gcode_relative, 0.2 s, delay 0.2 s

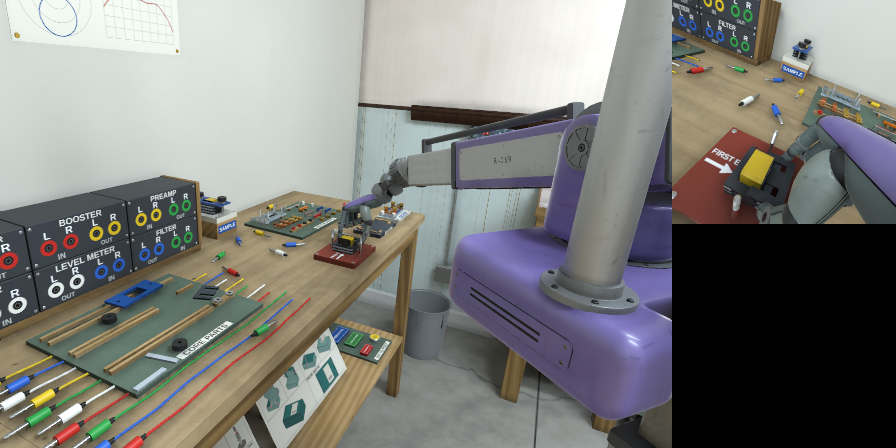R 720 81 45, -25 26 -93, 74 68 -1, 29, tips 16 12 122, 15 79 123, 7 32 70, -8 29 64, -17 31 56. Base. Camera -312 568 466, 87 -37 -32, -38 -92 5

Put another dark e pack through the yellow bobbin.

G91 G1 X-2.6 Y3.7 Z0.4 A0.0 B0.0 C0.0 S14.1
